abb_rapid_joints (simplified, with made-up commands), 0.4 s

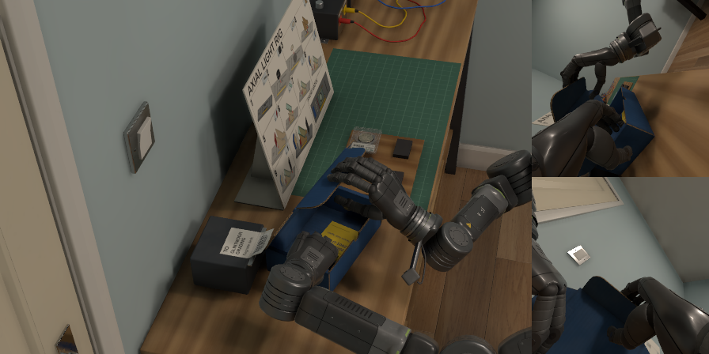R joints 56 7 -68 92 -70 -77 76, 616 5 176, 96 -25 -12, 14 6 99, 44, tips 15 17 124, 21 76 126, 4 76 126, -12 77 122, -28 79 109. L joints 75 21 -41 46 107 -86 -101, 638 104 58, 24 -46 -85, 36 86 -36, 33, tips 15 -23 125, 21 -71 126, 4 -71 126, -12 -72 122, -27 -74 110. Torso joints 202. Base. Camera 362 1162 1257, 24 -71 -66, -96 -28 -5
T_ROB_R: MoveAbsJ [56.2,7.3,-67.8,92.2,-70.1,-76.6,76.1], v10, fine, tool0;
T_ROB_R: g_MoveTo 44.1;
T_ROB_R: Set_thumb [15.3,17.2,124.3];
T_ROB_R: Set_index [20.8,76.2,125.5];
T_ROB_R: Set_middle [4.4,76.4,125.5];
T_ROB_R: Set_ring [-12.4,76.9,121.6];
T_ROB_R: Set_little [-27.6,78.8,109.1];
T_ROB_L: MoveAbsJ [75.5,20.6,-41.3,45.9,107.3,-86.0,-100.9], v10, fine, tool0;
T_ROB_L: g_MoveTo 33.5;
T_ROB_L: Set_thumb [14.7,-22.7,124.6];
T_ROB_L: Set_index [20.9,-71.1,125.7];
T_ROB_L: Set_middle [4.2,-71.3,125.8];
T_ROB_L: Set_ring [-12.3,-72.0,121.7];
T_ROB_L: Set_little [-27.3,-73.9,109.5];
Set_torso [201.7];
Set_base [0.0,0.0,0.0];

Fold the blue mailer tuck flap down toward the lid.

T_ROB_R: g_MoveTo 43.4;
T_ROB_R: Set_thumb [14.7,16.6,124.2];
T_ROB_R: Set_index [21.8,74.2,124.5];
T_ROB_R: Set_middle [4.4,76.5,125.5];
T_ROB_R: Set_ring [-12.7,76.3,121.5];
T_ROB_R: Set_little [-27.3,78.8,109.1];
T_ROB_L: MoveAbsJ [75.3,19.7,-41.4,44.6,106.8,-85.6,-101.9], v30, fine, tool0;
T_ROB_L: g_MoveTo 33.6;
T_ROB_L: Set_thumb [14.8,-22.4,124.6];
T_ROB_L: Set_index [20.9,-70.8,125.9];
T_ROB_L: Set_middle [4.2,-71.2,125.8];
T_ROB_L: Set_ring [-12.4,-72.0,121.7];
T_ROB_L: Set_little [-27.2,-73.6,109.5];
Set_base [0.1,0.1,0.0];
